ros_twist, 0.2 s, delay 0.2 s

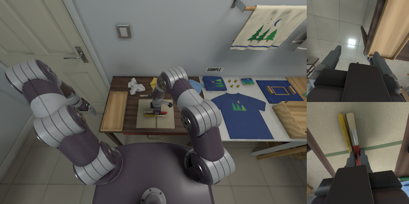R 437 -24 815, 1 0 -100, 100 -2 1, 17. L 376 438 909, 0 0 -100, 0 -100 0, 94. Base. Head 0 57. Camera 13 2 1618, 54 0 -84, 0 -100 0

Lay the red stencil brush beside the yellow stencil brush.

right_twist: {linear: {x: -0.001, y: 0.003, z: 0.000}, angular: {x: 0.00, y: 0.00, z: 0.00}}
right_gripper: {position: 0.028}
left_twist: {linear: {x: 0.000, y: 0.000, z: 0.000}, angular: {x: 0.00, y: 0.00, z: 0.00}}
left_gripper: {position: 0.094}
cmd_vel: {linear: {x: 0.000, y: 0.000}, angular: {z: 0.00}}
head: {pan: 0.00, tilt: 0.00}
